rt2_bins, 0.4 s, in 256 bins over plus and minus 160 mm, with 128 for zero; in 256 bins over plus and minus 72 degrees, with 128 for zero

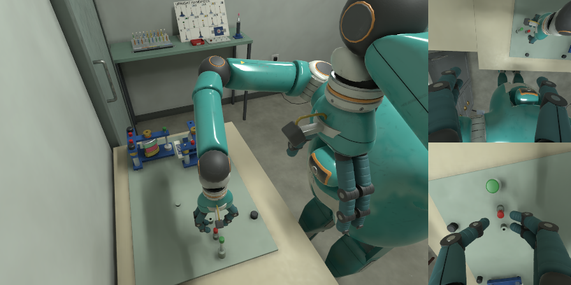R 464 -18 78, 0 0 -100, 99 -12 0, 35, tips 0 -26 146, 12 25 146, -12 26 146. L 343 146 406, 0 0 -100, 0 -100 0, 126, tips 0 75 145, 12 -74 147, -12 -74 147. Base. Camera 565 336 707, -21 -72 -66, -95 30 -2

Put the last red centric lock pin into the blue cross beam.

0 129 128 117 128 128 128 203 128 131 128 128 125 128 128 125 128 128 128 128 128 128 128 0 128 128 128 128 128 128 128 128 128 128 128 128
